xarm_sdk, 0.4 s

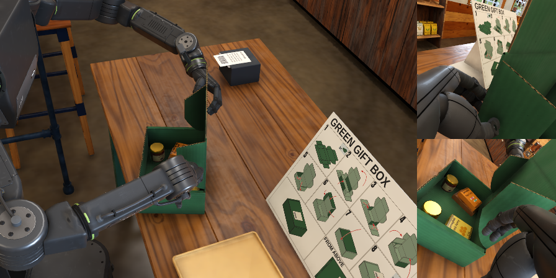R 492 -200 929, 3 14 -99, 21 97 14, 62, tips 12 2 104, 20 76 105, 5 77 105, -8 33 55, -18 33 50. L 547 96 947, -30 -80 -53, -94 35 0, 16, tips 13 -30 102, 18 -59 105, 3 -59 104, -10 -62 102, -23 -63 92. Base. Camera 498 -998 1759, 5 76 -64, 100 -4 3
right.set_servo_cartesian([492.5, -199.6, 928.6, 172.0, 0.2, 167.8])
right.set_gripper_position(649)
right.move_thumb(12.4, 2.3, 104.3)
right.move_index(19.9, 76.1, 105.5)
right.move_middle(5.3, 76.9, 105.5)
right.move_ring(-8.5, 33.4, 55.4)
right.move_little(-18.1, 33.0, 49.9)
left.set_servo_cartesian([546.7, 96.4, 947.0, 179.9, -58.3, -110.3])
left.set_gripper_position(171)
left.move_thumb(12.8, -30.4, 101.7)
left.move_index(17.6, -59.1, 104.7)
left.move_middle(3.2, -59.4, 104.1)
left.move_ring(-10.2, -61.5, 102.4)
left.move_little(-23.1, -63.3, 91.8)
base.move(0.0, 0.0, 0.0)

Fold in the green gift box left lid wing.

right.set_servo_cartesian([492.5, -199.7, 928.5, 172.0, 0.2, 167.8])
right.set_gripper_position(655)
right.move_thumb(12.5, 2.2, 104.3)
right.move_index(19.8, 76.2, 105.4)
right.move_middle(5.4, 77.0, 105.5)
right.move_ring(-8.4, 33.6, 56.1)
right.move_little(-17.9, 33.1, 49.9)
left.set_servo_cartesian([550.9, 86.9, 946.7, 180.0, -58.2, -110.4])
left.move_thumb(13.5, -27.1, 102.9)
left.move_index(17.7, -54.7, 104.6)
left.move_middle(3.2, -56.4, 104.9)
left.move_ring(-10.2, -53.5, 102.4)
left.move_little(-23.1, -55.3, 91.8)
